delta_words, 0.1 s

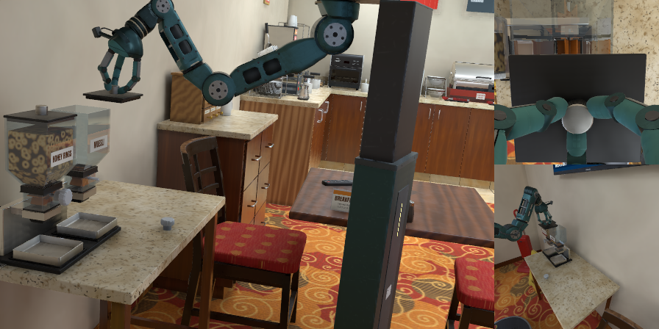R -347 153 1487, -26 96 7, 66 13 74, 21, tips 0 -18 151, 17 10 151, -17 10 151. Base. Camera 585, 2 22 97, 100 -8 0

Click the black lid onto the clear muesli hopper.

R left 49 down 3 away 1 ccw 1 tipleft 2 open 1t500531480i464479470m536479470 B500500500
